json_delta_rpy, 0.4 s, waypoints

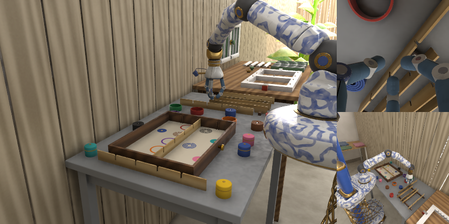R 433 -431 79, -1 2 -100, -22 -98 -2, 25, tips 0 -20 147, 17 10 147, -18 11 146. Base. Camera 328 940 458, 22 -92 -32, -97 -23 -2

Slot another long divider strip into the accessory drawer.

{"arm": {"position": {"x": -4.6, "y": -20.4, "z": -15.0}, "rotation": {"roll": -0.5, "pitch": -0.2, "yaw": -3.5}, "thumb": {"thumb_x": 0.0, "thumb_y": -0.1, "thumb_z": 0.0}, "index": {"index_x": 0.1, "index_y": 0.1, "index_z": 0.0}, "middle": {"middle_x": -0.1, "middle_y": 0.0, "middle_z": 0.0}}, "base": {"forward": -0.1, "left": -0.1, "turn_left": 0.0}}
